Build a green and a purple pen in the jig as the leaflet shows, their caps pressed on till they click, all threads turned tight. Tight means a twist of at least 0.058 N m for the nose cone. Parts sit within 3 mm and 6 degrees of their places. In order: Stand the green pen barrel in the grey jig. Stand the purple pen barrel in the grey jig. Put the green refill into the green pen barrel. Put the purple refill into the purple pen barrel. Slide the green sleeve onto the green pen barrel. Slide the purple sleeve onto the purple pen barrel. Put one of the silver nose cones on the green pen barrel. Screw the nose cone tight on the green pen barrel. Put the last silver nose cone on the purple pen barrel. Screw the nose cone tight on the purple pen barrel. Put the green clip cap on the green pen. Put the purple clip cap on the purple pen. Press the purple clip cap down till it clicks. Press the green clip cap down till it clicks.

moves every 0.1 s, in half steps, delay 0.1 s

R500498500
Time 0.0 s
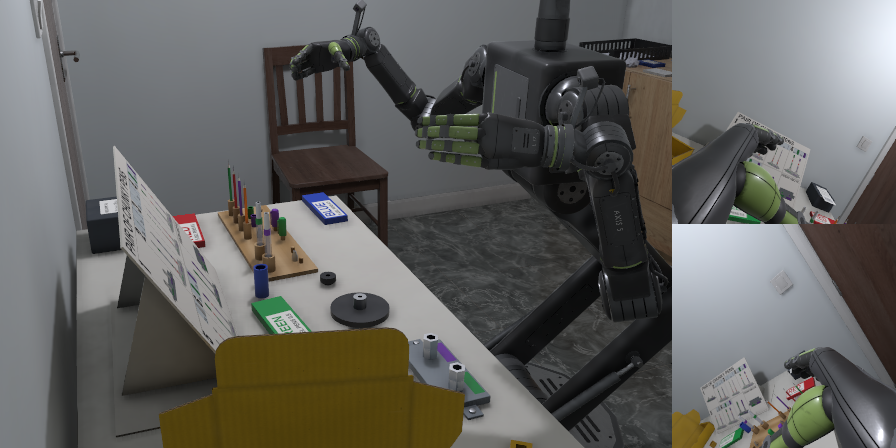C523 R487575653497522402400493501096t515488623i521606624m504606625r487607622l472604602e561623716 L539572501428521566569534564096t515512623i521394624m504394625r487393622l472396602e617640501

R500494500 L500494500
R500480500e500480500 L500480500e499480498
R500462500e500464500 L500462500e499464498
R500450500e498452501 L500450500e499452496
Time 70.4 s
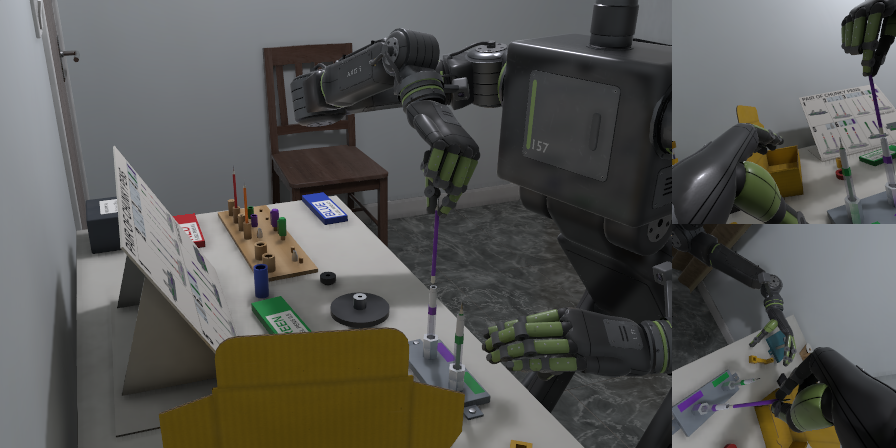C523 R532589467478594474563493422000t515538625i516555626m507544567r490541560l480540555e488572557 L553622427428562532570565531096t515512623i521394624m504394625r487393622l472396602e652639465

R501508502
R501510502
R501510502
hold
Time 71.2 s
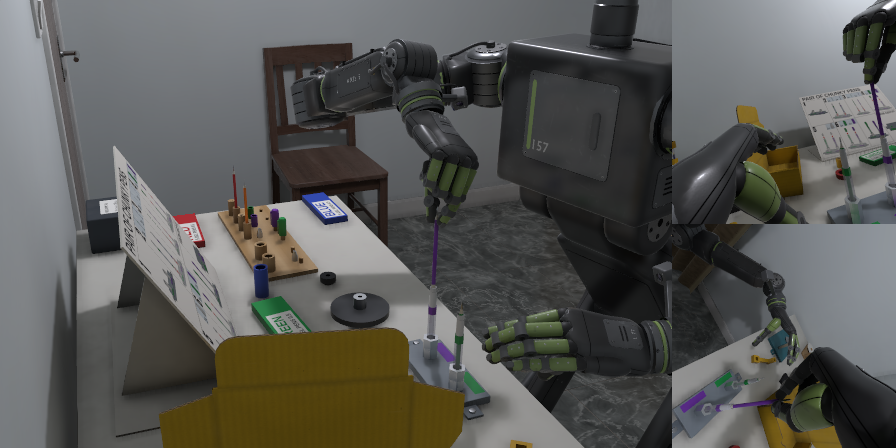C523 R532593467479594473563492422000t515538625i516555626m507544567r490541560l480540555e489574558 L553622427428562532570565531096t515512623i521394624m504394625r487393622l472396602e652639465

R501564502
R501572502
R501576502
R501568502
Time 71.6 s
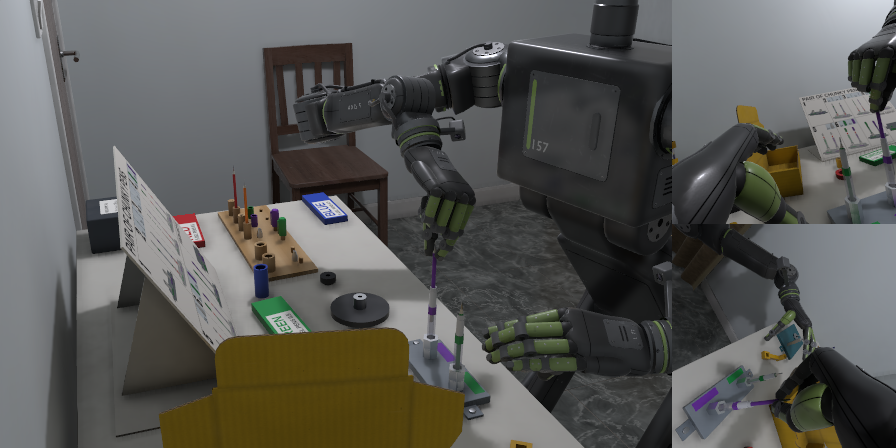C523 R531608467479594473562492422000t515538625i516555626m507544567r490541560l480540555e490583561 L553622427428562532570565531096t515512623i521394624m504394625r487393622l472396602e652639465

R501552502
R501534502
R503516501
hold
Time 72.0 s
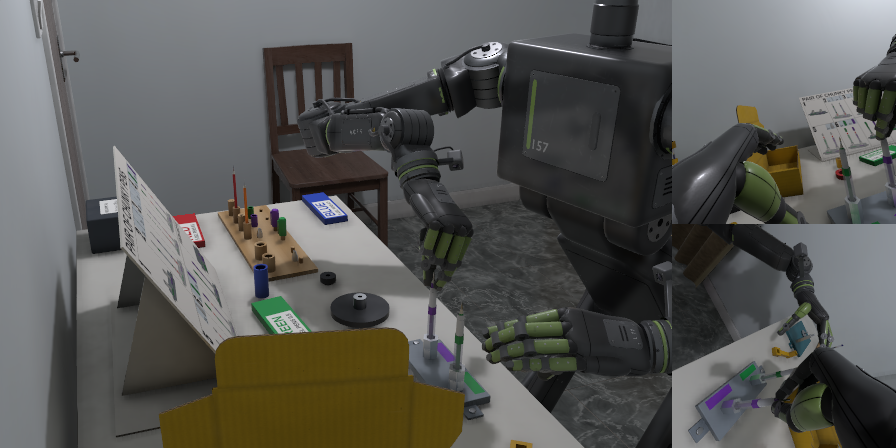C523 R532616467478594473562492422000t515538625i516555626m507544567r490541560l480540555e492588563 L553621427428562532570565531096t515512623i521394624m504394625r487393622l472396602e652639465

hold
hold
Rt501505499i501495499
Rt500502500i500498500
Rt500499500i500501500
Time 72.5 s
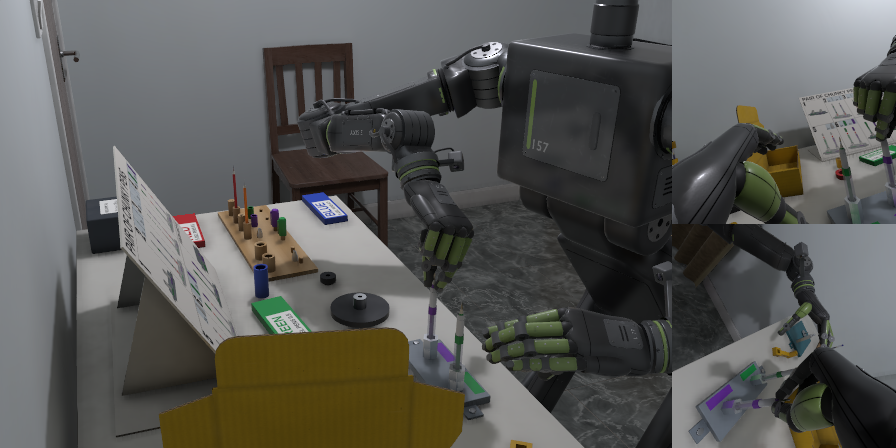C523 R532616467478594473563492422000t515538625i516555626m507544567r490541560l480540555e492588563 L553621427428562532570565531096t515512623i521394624m504394625r487393622l472396602e652639465

Rt500497499i500503499
Rt500495500i499507500
Rt501493499i499509498m500500503r500500502l500500502
Rt501495500i500506499m500500505r500500503l500499502
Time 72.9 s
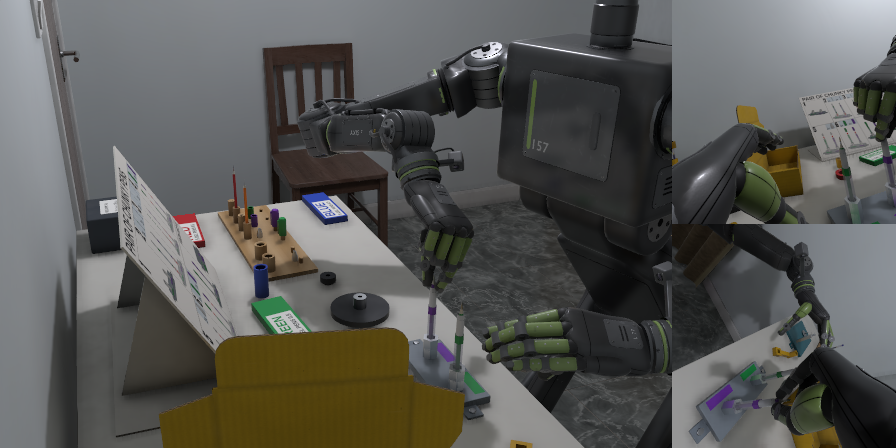C523 R532617467478594473563492422002t514534624i516560626m507544568r490541560l480540555e492588563 L553622427428562532570565531096t515512623i521394624m504394625r487393622l472396602e652639465

Rt501498500i500501499m500500505r499500503l500499503
hold
Rt500501500m499500502r500500502l500500502
Rr500500502
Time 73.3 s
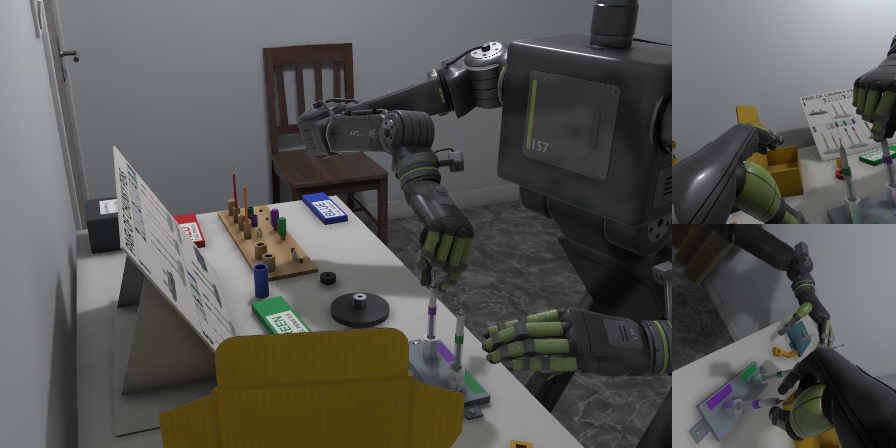C523 R532617467478594473563492422007t515531624i516562625m506544573r490541564l479539559e492588563 L553622427428562532570565531096t515512623i521394624m504394625r487393622l472396602e652639465

Rl500500501
Rr500499501
R501494502t500496500i500504500r500499501
R499472503
R496448506r500500501
R487438524
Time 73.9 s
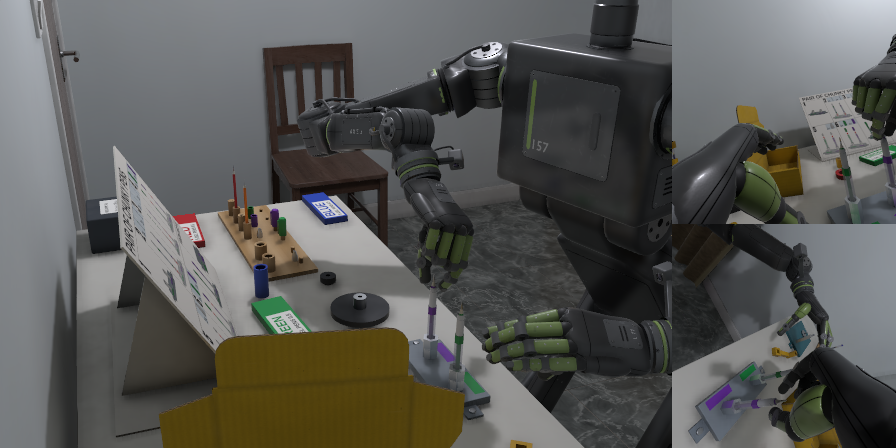C523 R531613468478594473562492422011t515528624i516565625m506544574r490540566l479539559e491585563 L553622427428562532570565531096t515512623i521394624m504394625r487393622l472396602e652639465

R474444546
R459468568501500502500i499500500
R449494587499500503500
R444510596499500503500
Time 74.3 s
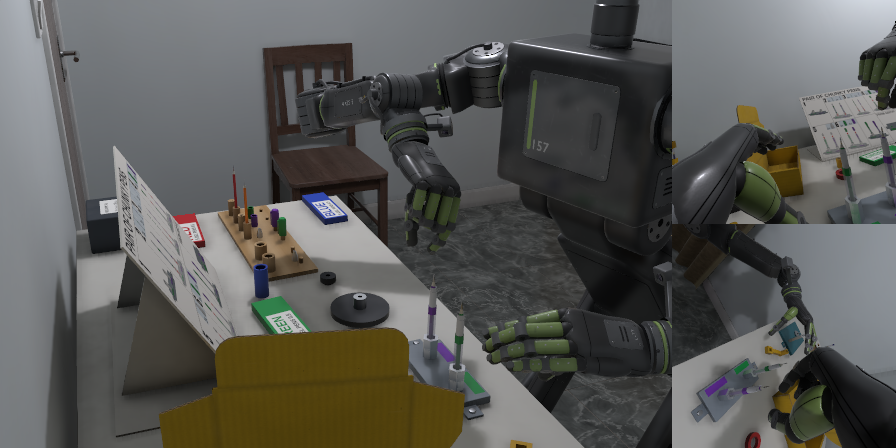C523 R525604478478594473563493422012t515528624i515566625m506544574r490540566l479539559e491580579 L553622427428562532570565531096t515512623i521394624m504394625r487393622l472396602e652639465

R442514596499500503500
R444516596500500504500
R445516593
R445516593500500504500
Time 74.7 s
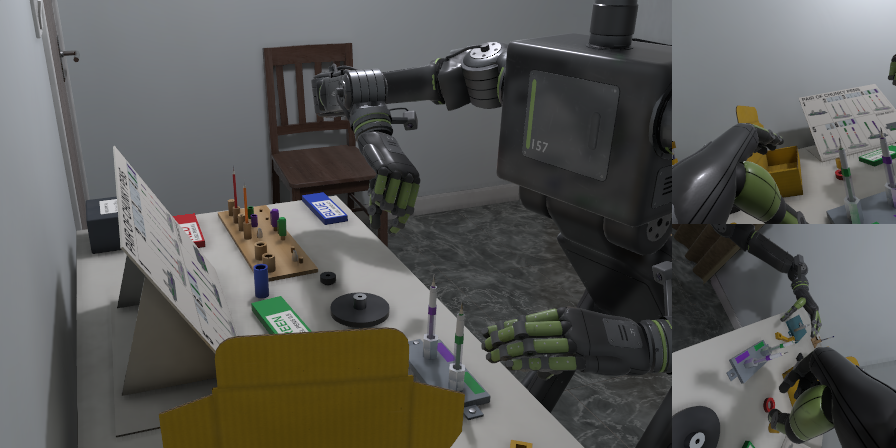C523 R512607499475593472563493422012t515528624i515566625m506544574r490540566l479539559e501576605 L553621427428562532570565531096t515512623i521394624m504394625r487393622l472396602e652639465

R445516593500500504500
R443514594500500504500
R442514592500500504500
R442516592500500504500
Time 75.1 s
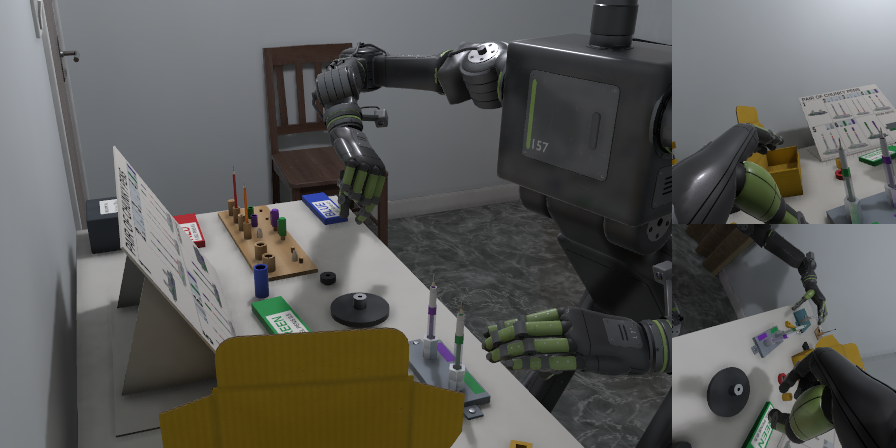C523 R500611519472592471562494422012t515528624i515566625m506544574r490540566l479539559e515566624 L553621427428562532570565530096t515512623i521394624m504394625r487393622l472396602e652639465

R444516591500500504500
R444516591500500504500
R444516591500500504500e541472525
R442516592500498504500
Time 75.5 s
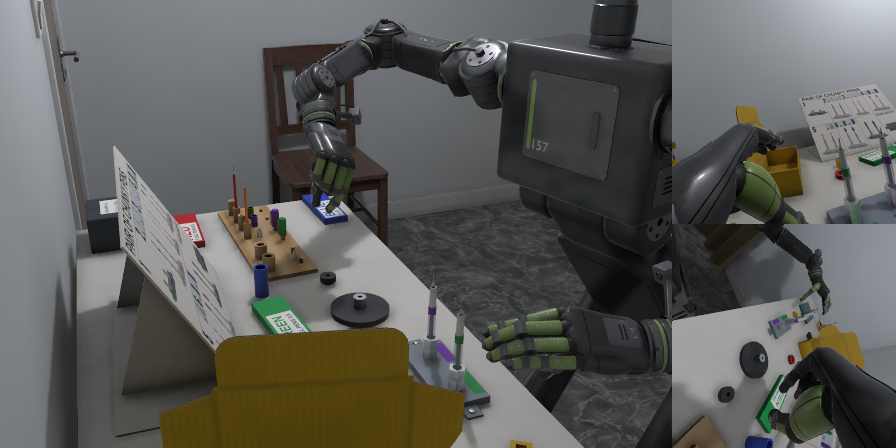C523 R487614539469591470562495422012t515528624i515566625m506544574r490540566l479539559e526557632 L553621427428562532570565530096t515512623i521394624m504394625r487393622l472396602e652639465

R442514592500498506500
R442516592500500506500
R444516591
R444514591500500504500
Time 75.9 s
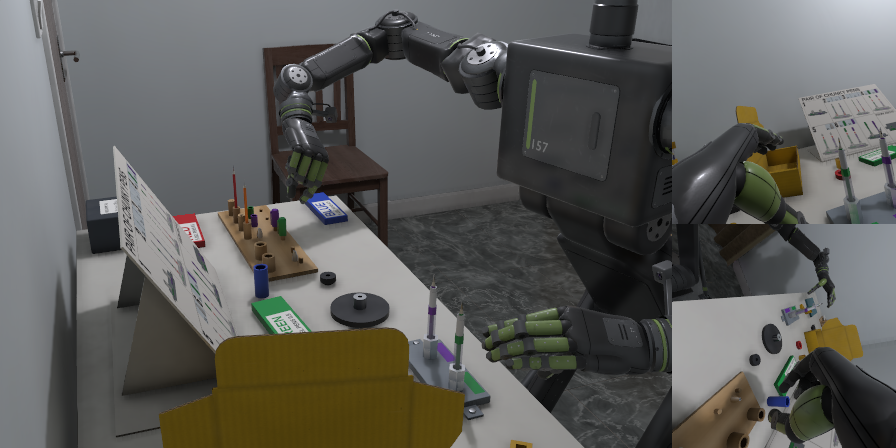C523 R475618560466589469562497422012t515528624i515566625m506544574r490540566l479539559e531555634 L553621427428562532570565530096t515512623i521394624m504394625r487393622l472396602e652639465

R444514591500500504500
R444516591501500504500
R443516589501500504500
R443516589501500504500
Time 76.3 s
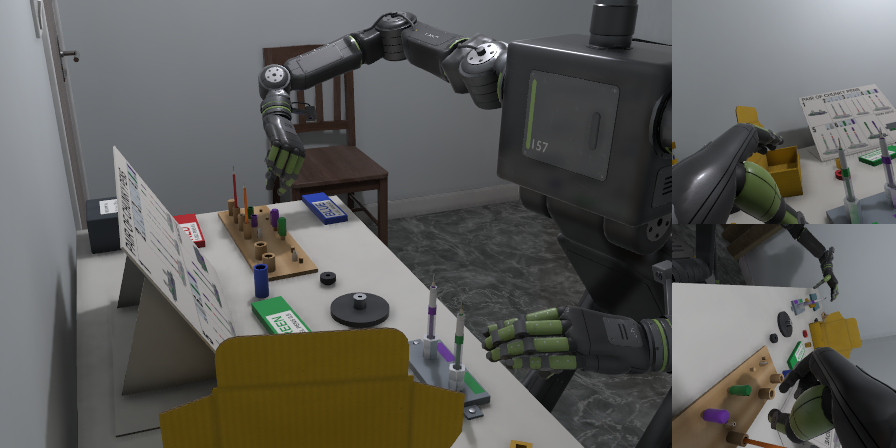C523 R463622580464588469563498422012t515528624i515566625m506544574r490540566l479539559e528557633 L553621427428562532570565530096t515512623i521394624m504394625r487393622l472396602e652639465

R443516589500500504500
R450526583
R457538569501502504500
R473546542
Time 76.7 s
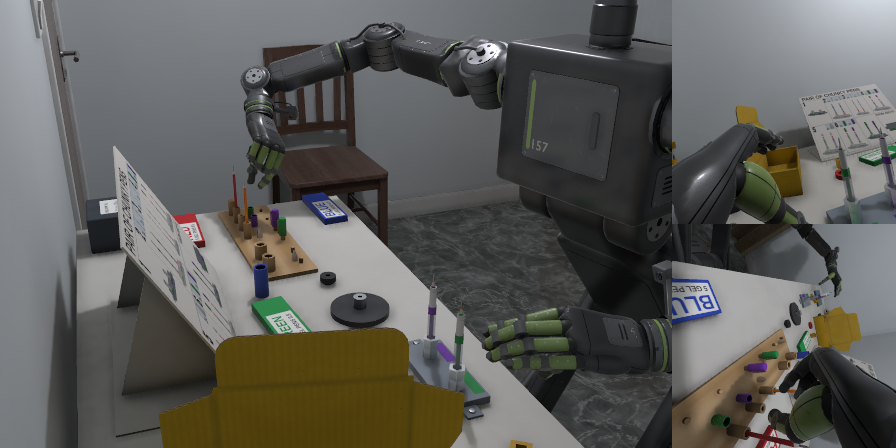C523 R451627599462587468563499422012t515528624i515566625m506544574r490540566l479539559e521563628 L553621427428562532570565530096t515512623i521394624m504394625r487393622l472396602e652639465

R489542517
R497524503
R500508500
R502500499
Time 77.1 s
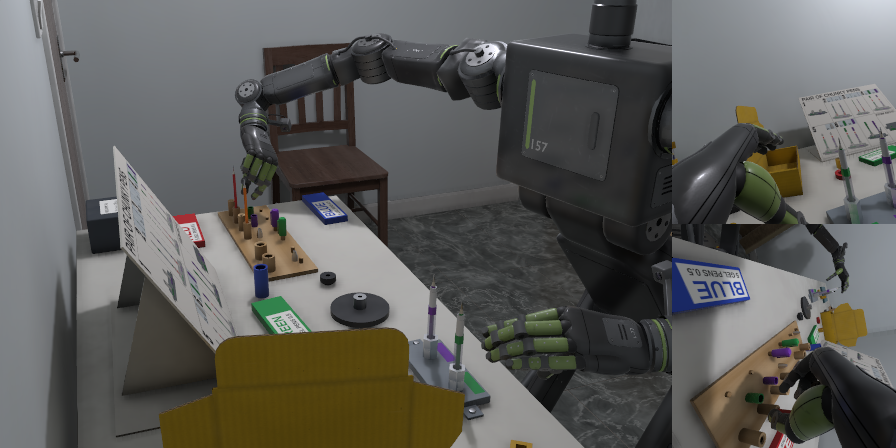C523 R448634603461587469562500422012t515528624i515566625m506544574r490540566l479539559e518566626 L553621427428562532570565530096t515512623i521394624m504394625r487393622l472396602e652639465

hold
R502502499
R501518497
R501538497
